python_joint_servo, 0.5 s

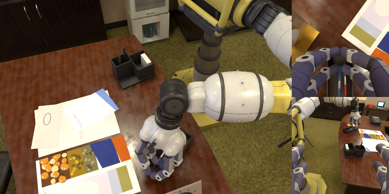R joints 58 38 9 138 -64 94 -82, 396 -216 340, 19 89 -41, 98 -17 9, 202, tips 29 -117 235, 29 116 235, -29 116 235, -29 -116 235. L joints 125 58 -117 97 -89 80 -33, 796 573 62, 29 11 -95, 36 -93 0, 0, tips 29 10 234, 29 -13 234, -29 -16 235, -29 15 235. Torso joints 364. Camera 996 908 1025, -29 -52 -80, -84 53 -5
right.servo_j([1.013, 0.664, 0.160, 2.412, -1.111, 1.641, -1.428])
right.gripper.move(0.202)
right.move_thumb(0.029, -0.117, 0.235)
right.move_index(0.029, 0.116, 0.235)
right.move_middle(-0.029, 0.116, 0.235)
right.move_ring(-0.029, -0.116, 0.235)
left.servo_j([2.177, 1.017, -2.037, 1.686, -1.547, 1.389, -0.582])
left.gripper.move(0.000)
left.move_thumb(0.029, 0.010, 0.234)
left.move_index(0.029, -0.013, 0.234)
left.move_middle(-0.029, -0.016, 0.235)
left.move_ring(-0.029, 0.015, 0.235)
torso.move(0.364)

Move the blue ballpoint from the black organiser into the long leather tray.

left.servo_j([2.177, 1.018, -2.037, 1.686, -1.546, 1.388, -0.582])
left.gripper.move(0.012)
left.move_thumb(0.029, 0.019, 0.234)
left.move_index(0.029, -0.018, 0.234)
left.move_middle(-0.029, -0.019, 0.234)
left.move_ring(-0.029, 0.020, 0.235)
